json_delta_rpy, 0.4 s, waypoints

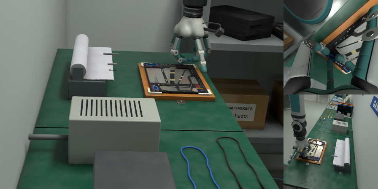R 420 59 36, 0 0 -100, 100 6 0, 24, tips 0 -18 130, 112 -36 130, 14 15 131, -15 17 132, -110 -36 130. Base. Camera 503 1506 488, 4 -93 -37, -100 -6 6

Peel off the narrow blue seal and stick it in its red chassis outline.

{"arm": {"position": {"x": -1.5, "y": -0.4, "z": -3.8}, "rotation": {"roll": -0.1, "pitch": 0.1, "yaw": -0.5}, "grip": 0.14, "thumb": {"thumb_x": 0.0, "thumb_y": 0.1, "thumb_z": 0.0}, "index": {"index_x": -0.7, "index_y": 0.3, "index_z": 0.5}, "middle": {"middle_x": -2.5, "middle_y": 0.4, "middle_z": -0.5}, "ring": {"ring_x": 2.1, "ring_y": -0.4, "ring_z": -1.0}, "little": {"little_x": -0.4, "little_y": 0.1, "little_z": -0.6}}}
